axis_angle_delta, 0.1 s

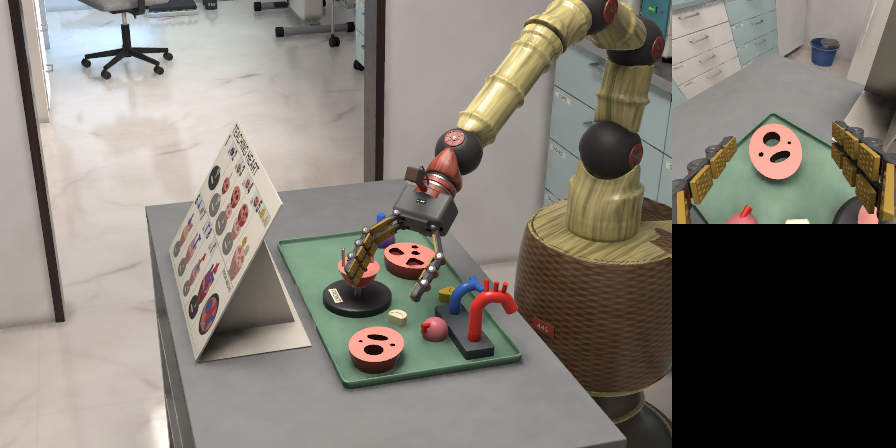R 773 124 115, 80 22 -56, 27 -96 1, 110. Base. Camera 1688 1173 870, -56 -71 -42, -79 62 -1

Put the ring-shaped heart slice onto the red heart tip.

position: 0.7 1.3 -1.7; rotation: 0.15 -0.25 0.96 5.2
base: 0.0 0.0 0.0
